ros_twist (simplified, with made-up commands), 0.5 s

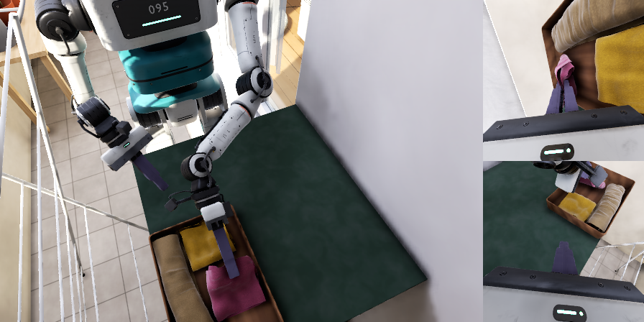R 413 -142 71, 54 35 -77, 49 -87 -5, 0. L 708 -44 70, 84 0 -54, -54 0 -84, 6. Base. Camera 897 -74 784, -54 19 -82, 38 92 -3

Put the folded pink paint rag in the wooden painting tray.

right_twist: {linear: {x: 0.000, y: 0.000, z: 0.000}, angular: {x: 0.00, y: 0.00, z: 0.00}}
right_gripper: {position: 0.000}
left_twist: {linear: {x: -0.029, y: 0.005, z: -0.031}, angular: {x: 0.00, y: 0.14, z: 0.00}}
left_gripper: {position: 0.004}
cmd_vel: {linear: {x: 0.000, y: 0.000}, angular: {z: 0.000}}
